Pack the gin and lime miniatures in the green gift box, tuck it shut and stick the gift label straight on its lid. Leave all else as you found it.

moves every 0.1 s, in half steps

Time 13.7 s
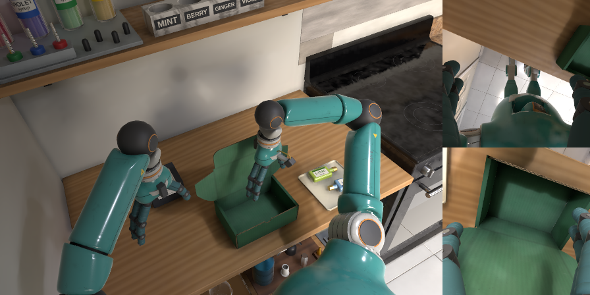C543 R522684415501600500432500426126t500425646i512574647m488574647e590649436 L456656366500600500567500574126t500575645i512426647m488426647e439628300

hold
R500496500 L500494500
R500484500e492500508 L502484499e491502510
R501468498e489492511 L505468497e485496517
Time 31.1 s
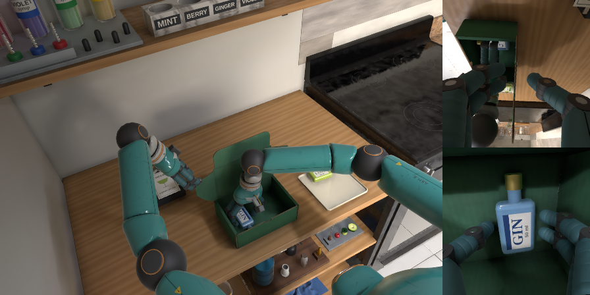C543 R504722409487599495412486455054t500464645i512535646m488535647e586659401 L467673409544587523455499589026t500522646i512479647m488479647e464643328

R500448500e501466503
R502420501500502500500e503450504
R510408503501504498500e508448506
R531424509499516497500e528460516
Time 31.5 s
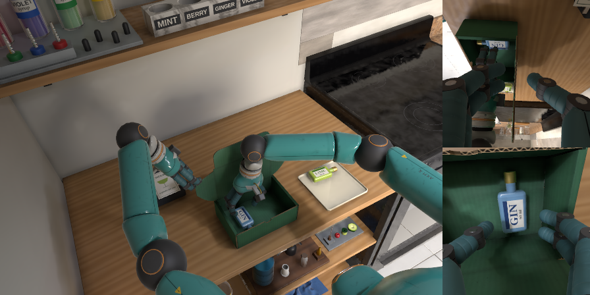C543 R505709409487599496411486456054t500464645i512535646m488535647e587650402 L467673409544587523455499589026t500522646i512479647m488479647e464643328

R559456521497536496500e558476528
R581480531497550496500e576486532
R591488533496554495500e584490530
R587490532496552495500e578490522
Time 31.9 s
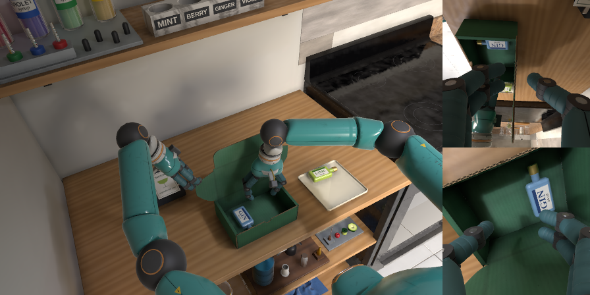C543 R519700414488599498402488484054t500464645i512535646m488535647e602646409 L467673409544587523455499589026t500522646i512479647m488479647e464643328

R582492529497552494500e572490517
R577494529497552494500e568490512
R579500530496548495500
R584504534497548496500
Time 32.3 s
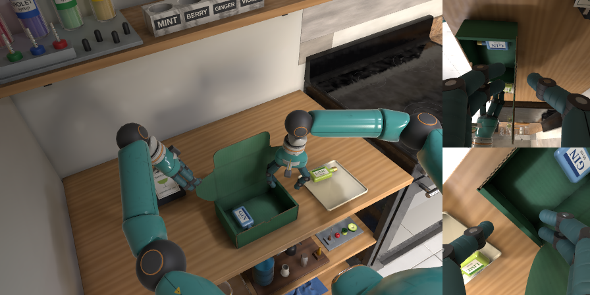C543 R539698422491600500404492528054t500464645i512535646m488535647e618644412 L467673409544587523455499589026t500522646i512479647m488479647e464643328

R588512539498550495500
R585518544497552494500
R574520552497550496500
R565522558497552496500
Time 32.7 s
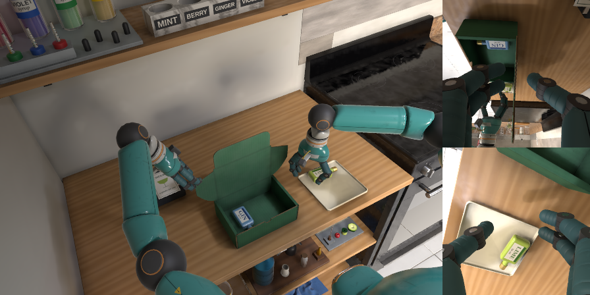C543 R558702432495600501422495562054t500464645i512535646m488535647e633645412 L467673409544587523455499589026t500522646i512479647m488479647e464643328

R559522564497552494500e527500496
R556522567498550495500
R552520565497548496500
R544518554497542496500
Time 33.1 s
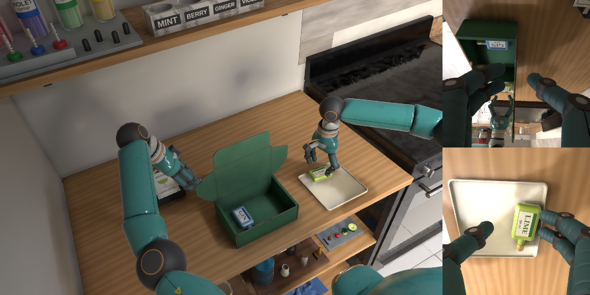C543 R571706446498600500451499587054t500464645i512535646m488535647e638646411 L467673409544587523455499589026t500522646i512479647m488479647e464643328

R531512541499530497500
R518506523501516498500
R507504508
hold
